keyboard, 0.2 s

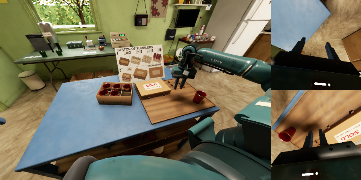R 264 340 437, 3 100 0, -99 3 16, 21. L -480 275 137, -12 96 24, -75 7 -66, 68. Base. Head -27 40. Camera 473, 0 65 76, 100 0 0

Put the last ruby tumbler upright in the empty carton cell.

R> d47 e1 l1
